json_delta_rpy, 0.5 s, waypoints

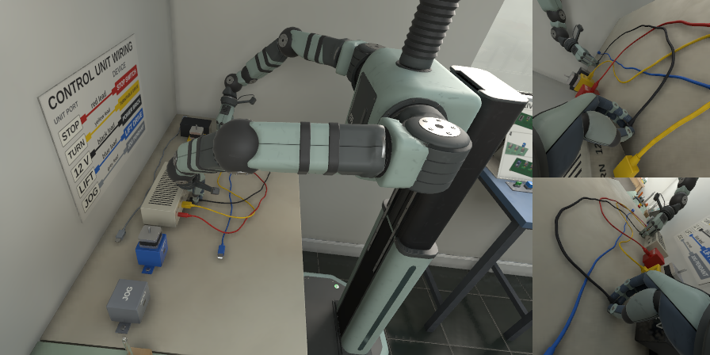R 474 -425 12, -1 -2 -100, 22 98 -2, 6, tips 13 30 105, 20 48 105, 5 50 105, -8 34 53. L 505 -49 13, 3 1 -100, 5 100 1, 6, tips 13 -30 104, 20 -48 106, 5 -49 105, -8 -34 53. Base. Camera 338 645 660, -3 -79 -61, -99 -5 11

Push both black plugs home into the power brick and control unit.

{"right": {"position": {"x": -10.4, "y": 7.3, "z": 33.2}, "rotation": {"roll": -4.1, "pitch": -0.8, "yaw": 3.5}, "grip": 0.00, "thumb": {"thumb_x": 0.9, "thumb_y": 14.0, "thumb_z": -5.0}, "index": {"index_x": -1.0, "index_y": -7.1, "index_z": -2.1}, "middle": {"middle_x": 0.0, "middle_y": -7.1, "middle_z": -2.9}, "ring": {"ring_x": 0.0, "ring_y": 0.0, "ring_z": -3.8}}, "left": {"position": {"x": -11.1, "y": -2.6, "z": 25.0}, "rotation": {"roll": 0.3, "pitch": 0.1, "yaw": 0.0}, "grip": 0.00, "thumb": {"thumb_x": 2.8, "thumb_y": -19.5, "thumb_z": -7.6}, "index": {"index_x": -1.9, "index_y": 9.4, "index_z": -3.4}, "middle": {"middle_x": -0.4, "middle_y": 9.4, "middle_z": -4.3}, "ring": {"ring_x": 0.0, "ring_y": 0.0, "ring_z": -3.9}}}
